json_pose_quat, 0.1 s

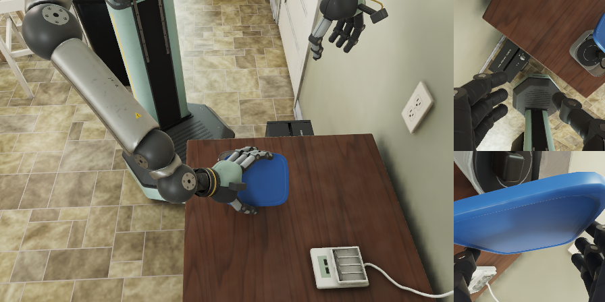R 708 -129 107, 10 80 -59, -55 54 64, 117, tips 0 -71 145, 23 71 145, 0 64 148, -23 61 148. L 625 128 325, 0 0 -100, 0 -100 0, 53, tips 0 37 145, 23 -34 147, 0 -34 147, -23 -34 147. Camera 1020 -442 813, -48 35 -80, 59 81 0
{"right": {"position": [0.708, -0.129, 0.107], "rotation": [0.174, -0.234, 0.861, 0.416], "gripper": 0.117, "thumb": [0.000, -0.071, 0.145], "index": [0.023, 0.071, 0.145], "middle": [0.000, 0.064, 0.148], "ring": [-0.023, 0.061, 0.148]}, "left": {"position": [0.625, 0.128, 0.325], "rotation": [0.001, -1.000, 0.000, 0.001], "gripper": 0.053, "thumb": [0.000, 0.037, 0.145], "index": [0.023, -0.034, 0.147], "middle": [0.000, -0.034, 0.147], "ring": [-0.023, -0.034, 0.147]}}

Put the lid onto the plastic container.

{"right": {"position": [0.690, -0.119, 0.110], "rotation": [0.192, -0.248, 0.864, 0.394], "gripper": 0.115, "thumb": [0.000, -0.067, 0.146], "index": [0.023, 0.062, 0.148], "middle": [0.000, 0.066, 0.147], "ring": [-0.023, 0.063, 0.148]}, "left": {"rotation": [0.000, -1.000, 0.000, 0.000], "gripper": 0.048, "thumb": [0.000, 0.034, 0.145], "index": [0.023, -0.032, 0.147], "middle": [0.000, -0.032, 0.147], "ring": [-0.023, -0.032, 0.147]}}
